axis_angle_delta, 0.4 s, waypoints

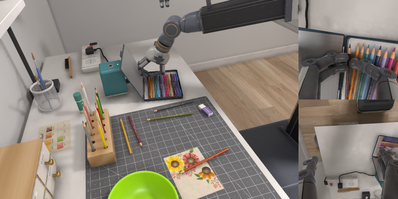R 560 -399 265, 0 0 -100, 0 100 0, 126, tips 0 -75 146, 12 74 147, -12 74 147. L 687 -186 23, 41 -22 -88, -89 11 -44, 2, tips 0 11 129, 12 -8 131, -12 -8 130. Camera 824 594 532, -13 -77 -63, -97 23 -8

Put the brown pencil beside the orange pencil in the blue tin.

left rotation: -0.98 0.12 0.17 0.1; gripper: 0.6; thumb: 0.0 0.2 0.0; index: 0.0 -0.3 0.0; middle: 0.0 -0.2 0.0
